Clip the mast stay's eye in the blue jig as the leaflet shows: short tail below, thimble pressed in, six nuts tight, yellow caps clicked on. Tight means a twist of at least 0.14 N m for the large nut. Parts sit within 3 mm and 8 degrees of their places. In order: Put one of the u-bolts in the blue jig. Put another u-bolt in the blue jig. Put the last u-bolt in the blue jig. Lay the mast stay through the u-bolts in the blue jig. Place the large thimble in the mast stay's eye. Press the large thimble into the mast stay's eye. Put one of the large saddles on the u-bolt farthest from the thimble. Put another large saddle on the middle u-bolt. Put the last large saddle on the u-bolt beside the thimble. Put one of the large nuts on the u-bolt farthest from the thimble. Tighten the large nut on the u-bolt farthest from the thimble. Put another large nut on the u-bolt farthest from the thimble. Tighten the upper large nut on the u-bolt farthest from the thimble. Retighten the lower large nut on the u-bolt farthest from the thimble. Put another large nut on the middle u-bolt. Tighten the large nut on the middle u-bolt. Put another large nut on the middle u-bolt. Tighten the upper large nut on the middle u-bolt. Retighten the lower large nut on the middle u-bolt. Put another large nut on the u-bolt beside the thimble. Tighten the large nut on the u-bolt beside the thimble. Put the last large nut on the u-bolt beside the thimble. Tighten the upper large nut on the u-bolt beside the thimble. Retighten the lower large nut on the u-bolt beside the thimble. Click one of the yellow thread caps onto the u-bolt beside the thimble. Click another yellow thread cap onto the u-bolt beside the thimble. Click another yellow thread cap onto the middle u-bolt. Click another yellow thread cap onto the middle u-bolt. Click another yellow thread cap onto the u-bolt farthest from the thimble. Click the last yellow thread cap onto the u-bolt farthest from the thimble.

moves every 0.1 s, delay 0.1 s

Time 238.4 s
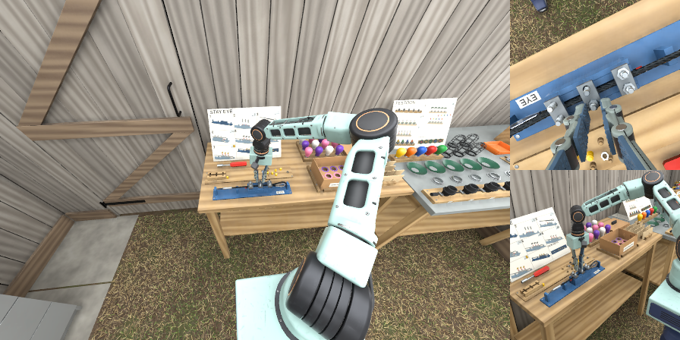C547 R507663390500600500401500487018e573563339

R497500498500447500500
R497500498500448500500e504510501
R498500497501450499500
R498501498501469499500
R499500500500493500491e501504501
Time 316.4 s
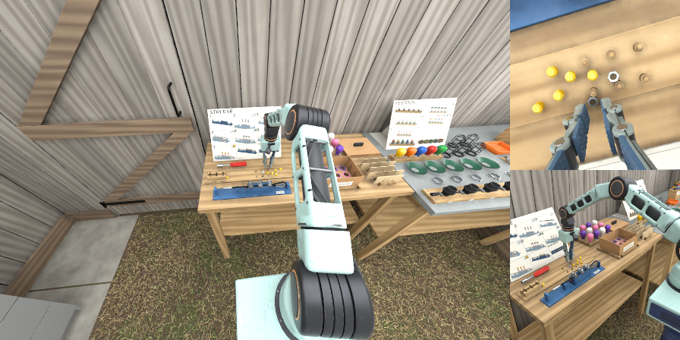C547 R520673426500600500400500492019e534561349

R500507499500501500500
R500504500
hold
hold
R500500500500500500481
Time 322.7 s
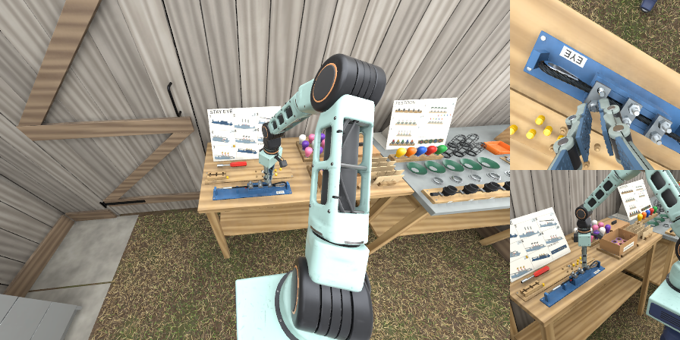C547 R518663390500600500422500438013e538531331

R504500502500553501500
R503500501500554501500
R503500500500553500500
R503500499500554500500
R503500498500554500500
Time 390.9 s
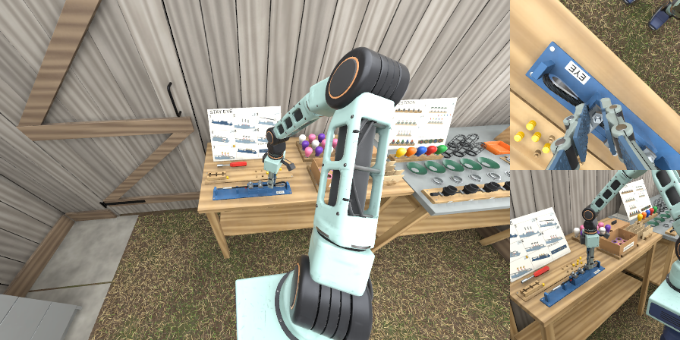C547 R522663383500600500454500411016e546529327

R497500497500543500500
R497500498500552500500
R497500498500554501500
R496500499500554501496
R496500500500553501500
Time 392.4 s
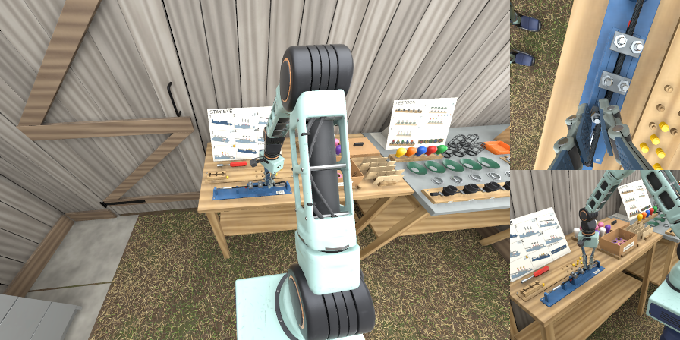C547 R518663382500600500430500571013e525526326

R504500498500446500500
R504500499500446499500
R504500500500447499500
R504500500500447500500
R504500501500447500500
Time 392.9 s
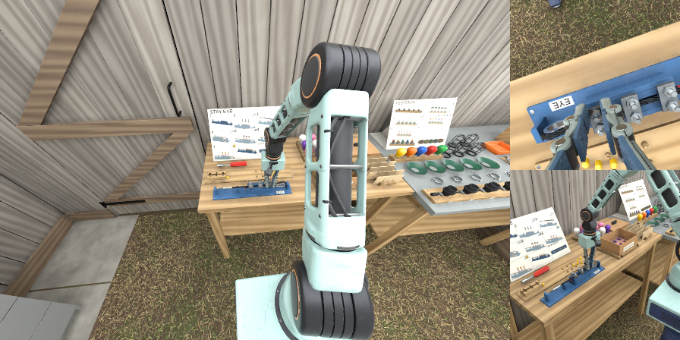C547 R520663382500600500401500487018e533526326

R504500501500447500500
R503500502500448499500e524506503
R503500503500451499500
R502500502500469500500
R500501500500492500491
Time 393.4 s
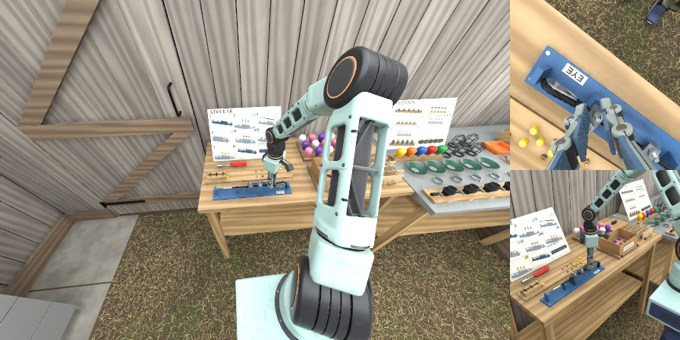C547 R522663383500600500454500411018e547529327

R498500498500521500500
R497500498500543501500
R497500498500552501500
R497500498500553500500
R496500499500552500500
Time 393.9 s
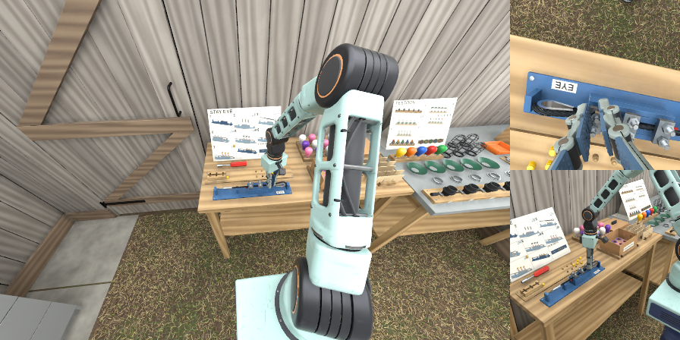C547 R520663382500600500407500464013e538527326

R496500500500553501496
R496500500500554501500
R496500501500554501500
R496500502500554501500
R496500503500549501500
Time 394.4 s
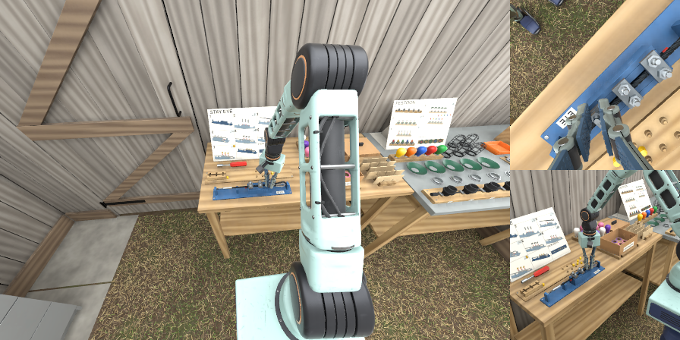C547 R519663382500600500420500560012e526526326

R498500502500531500500
R499499501500506500510
R501499499500479500505
R503500498501457500500
R504501498500448500500
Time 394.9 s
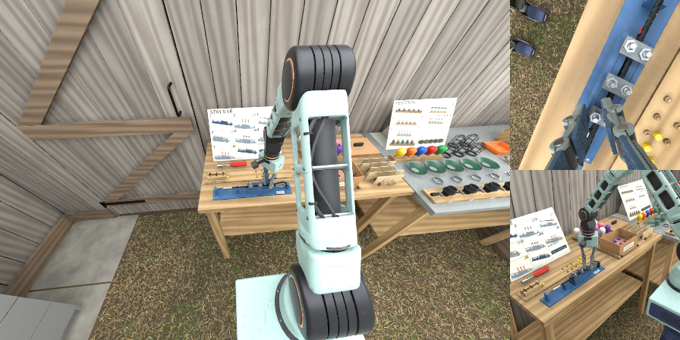C547 R518663382500600500423500564018e525526326

R504500499500446500500e525501501
R504500500500446500500e525501501
R504500500500447499500e523502501
R503500500500447499500e521503502
R504500501500447500500
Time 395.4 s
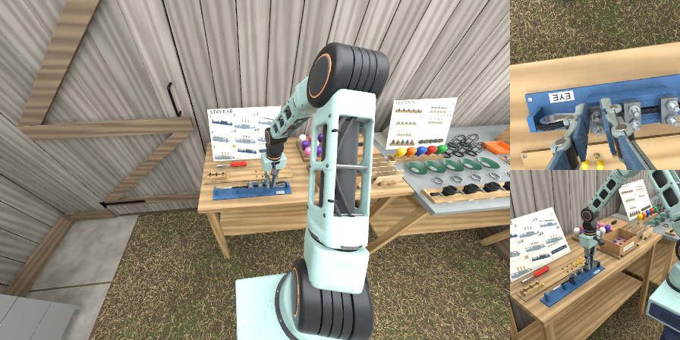C547 R520663382500600500409500458018e539527326

R504500502500447500500
R503500503500450500500
R501500502500468500500
R500500501500494500491
R498500499500521500500
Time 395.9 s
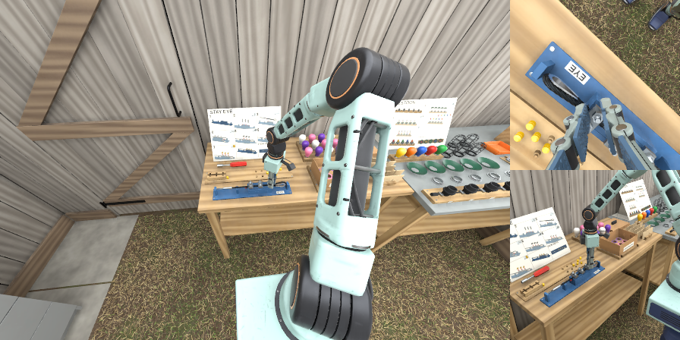C547 R522663383500600500454500411015e546529327

R497500497500543500500
R497500498500552500500
R497500498500555500500
R496500499500553501496
R496500500500553501500
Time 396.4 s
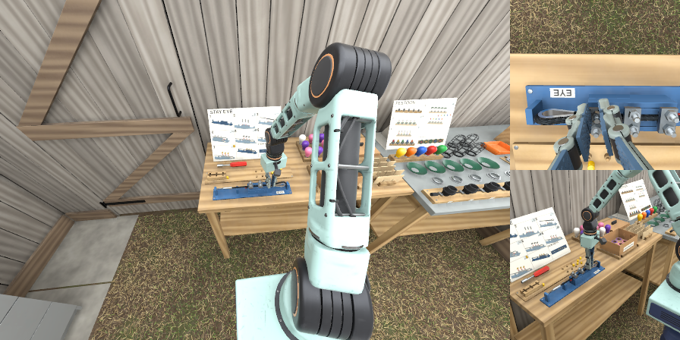C547 R520663382500600500404500473012e538527326

R496500501500553501500
R496500501500552500500
R496500502500553500500
R497500503500550501500
R498500502501531501500
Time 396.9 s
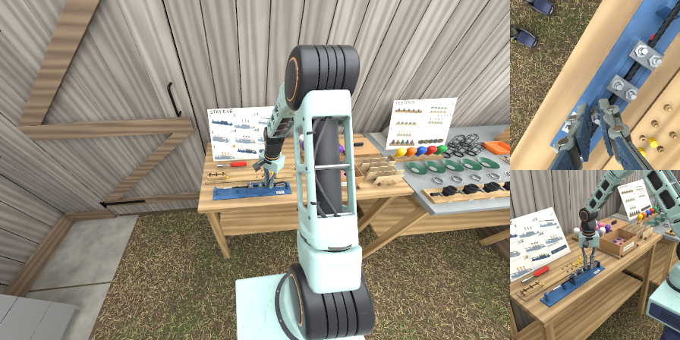C547 R518663382500600499426501567012e526526326

hold
hold
R500500501500500500500
hold
hold
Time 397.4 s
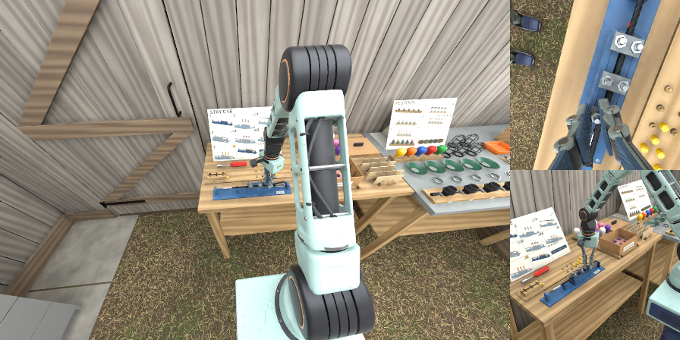C547 R518663383500600500439500580012e523526326

R501500499500477500510e513499500
R502500498500455500505
R504500498500447500500
R504500499500446500500
R504500499500446499500
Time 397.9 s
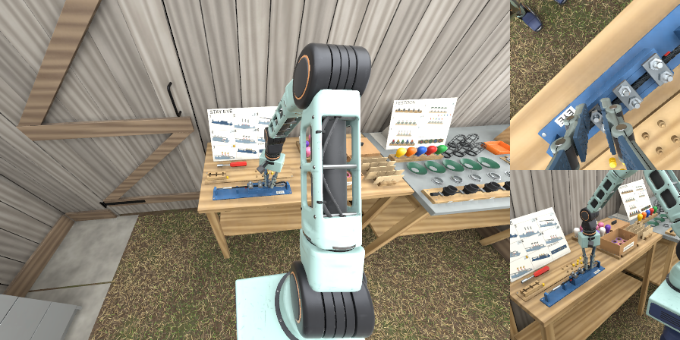C547 R519663382500600500401500517018e532526326

R504500500500447499500
R504500501500446500500
R504500502500448500500
R503500502500448500500
R502500502500451500500
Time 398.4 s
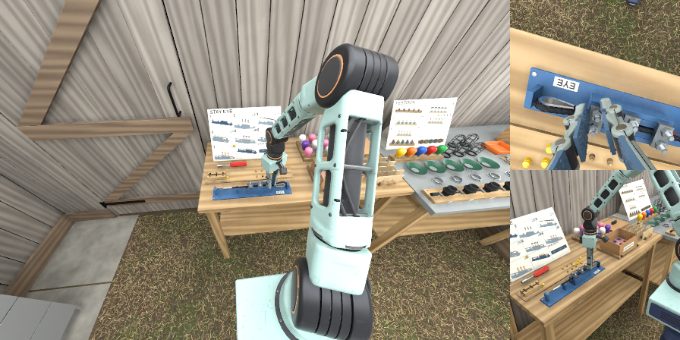C547 R521663382500600500425500434018e541527327

R502502502500468500500
R501504501500490500500
R499503500
hold
hold
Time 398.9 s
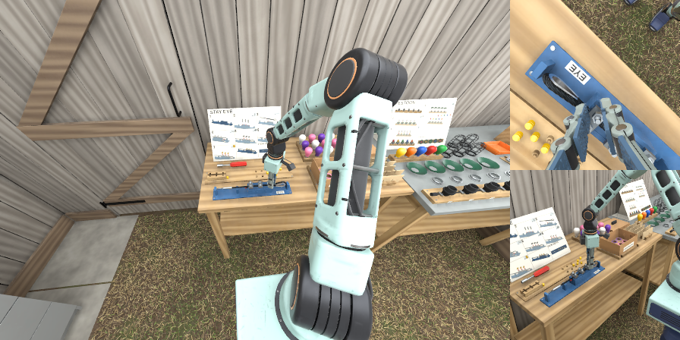C546 R522663383500600500456500410018e546529328

R499501500
R499499500500504500491
R498499499500523500500
R498499497500543500500e487495498
R497500498500552501500
R497500498500553501500
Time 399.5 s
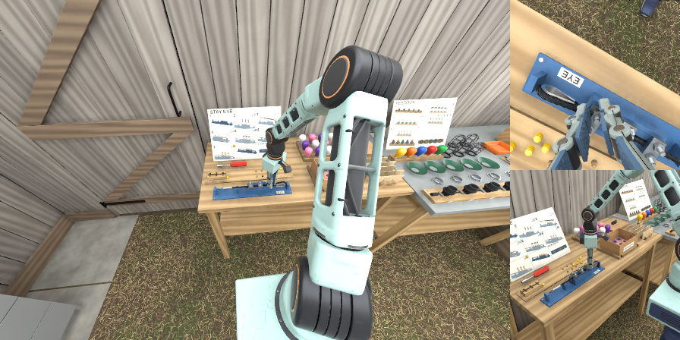C547 R521663382500600500422500437013e541528327

R496500499500554500495
R496500499500554500500
R496500500500554501500
R496500501500553501500
R496500502500553501500
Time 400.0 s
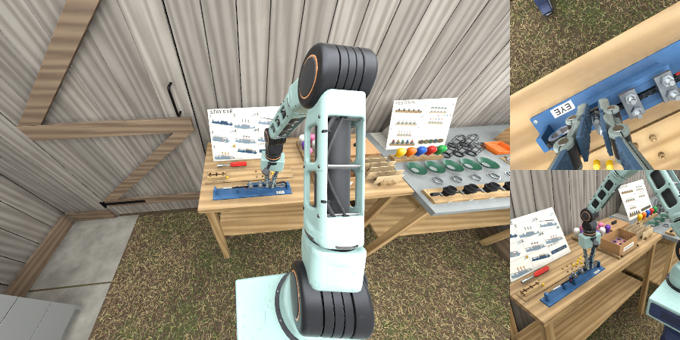C547 R519663382500600500406500534013e529526326

R497500502500549501500
R498499502500530500500
R499499501500507500510
R501500499501479500505
R503500498501457500500
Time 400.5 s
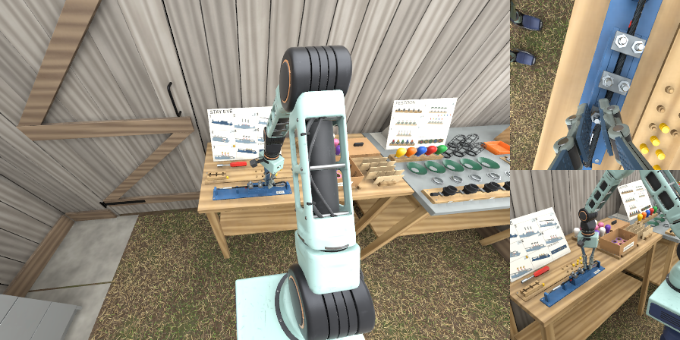C547 R518663383500600500434500575018e525526326

R504500498500448500500
R504499498500446499500
R504500499500446499500
R503500500500448500500
R504500501500447500500e525505503
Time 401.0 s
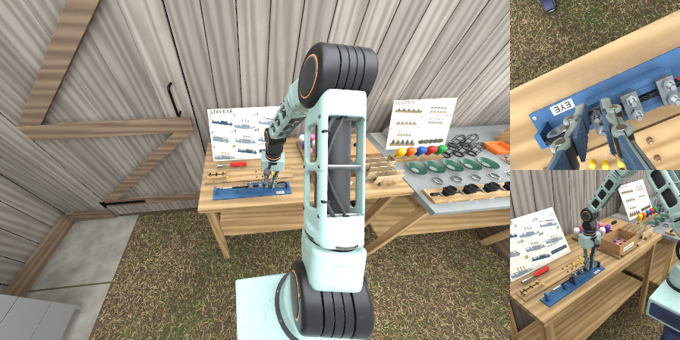C547 R520663382500600500401500488018e536526326

R504500502500446500500e525506503
R503500503500447499500e522507503
R502500503500451499500
R501500501500470500500
R500500500500493500491
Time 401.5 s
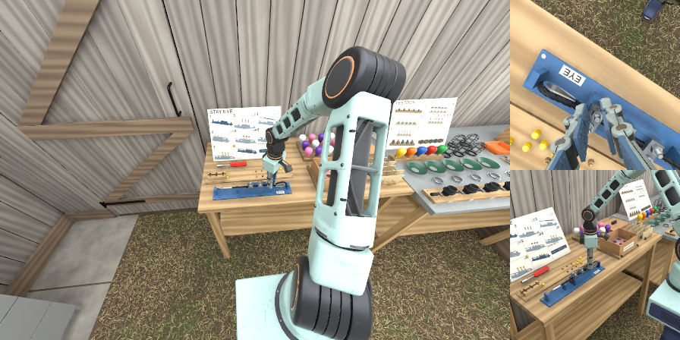C547 R521663383500600500447500415018e546529327

R498500499500521500500
R497500498500543501500
R497500498500552501500
R497500498500554500500
R497500499500553500500
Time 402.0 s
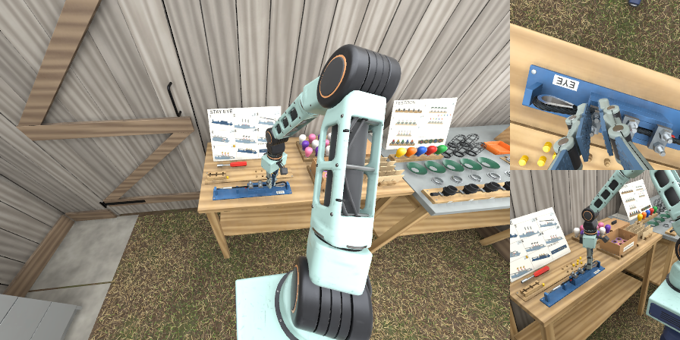C547 R521663382500600500416500446013e541527327

R496500499500554501496
R496500500500554501500
R496500501500553501500
R496500502500553501500
R496500502500550501500
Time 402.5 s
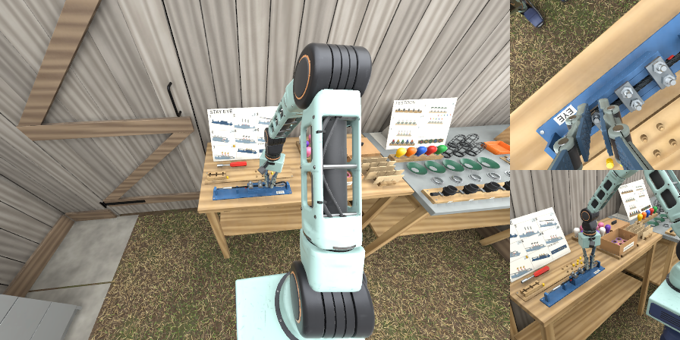C547 R519663382500600500409500542012e529526326

R498500502500530500500
R499500501500510500500
hold
hold
R501500499500477500510
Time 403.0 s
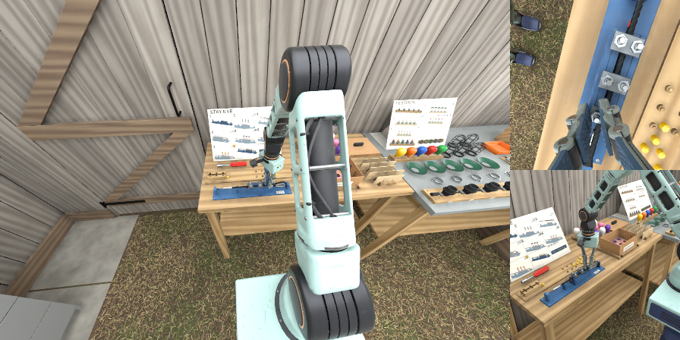C547 R518663383500600500439500579012e523526326

R502500498500455500505
R503500498500448500500
R504500499500447500500e524500501
R504500500500446500500e525502502
R505500500500448500500e523502501
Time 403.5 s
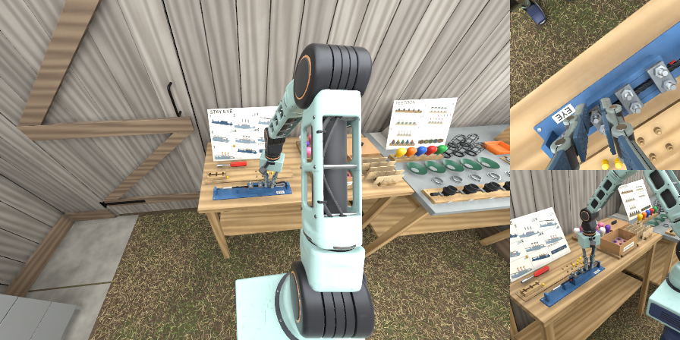C547 R519663382500600500400500508018e534526326

R504500501500446499500e522503501
R503500501500447499500
R503500502500447500500
R503500503500451500500
R502500502500470500500
